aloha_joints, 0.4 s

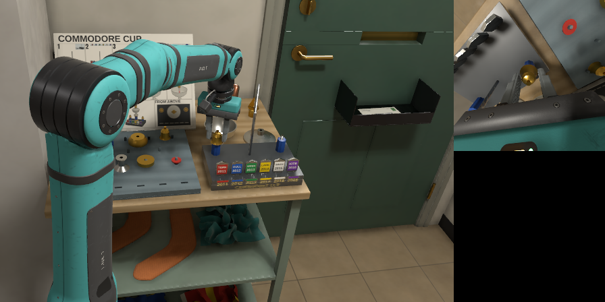R joints 21 1 108 0 71 -11, 610 -217 879, 0 0 -100, 18 98 0, 34. Camera -502 -244 1590, 82 0 -57, 5 -100 8
[0.375, 0.013, 1.878, -0.002, 1.247, -0.196, 0.31]

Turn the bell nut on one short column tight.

[0.376, 0.012, 1.880, 0.000, 1.245, -1.226, 0.31]
